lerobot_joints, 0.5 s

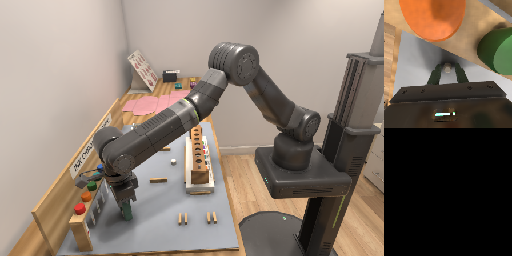R joints -31 59 50 0 71 1, 668 290 26, 0 0 -100, 50 -87 0, 34. Torso joints 426. Base. Camera 479 782 539, -2 -89 -46, -100 3 -3
{"j1.pos": -31.0, "j2.pos": 58.8, "j3.pos": 49.5, "j4.pos": -0.1, "j5.pos": 71.5, "j6.pos": 1.1, "grip.pos": 31, "t1.pos": 426.0, "forward.pos": 0.0, "left.pos": 0.0, "turn_left.pos": 0.0}

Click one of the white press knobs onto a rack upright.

{"j1.pos": -31.0, "j2.pos": 58.8, "j3.pos": 49.5, "j4.pos": -0.1, "j5.pos": 71.6, "j6.pos": 1.6, "grip.pos": 0, "t1.pos": 425.9, "forward.pos": 0.0, "left.pos": -0.2, "turn_left.pos": 0.0}
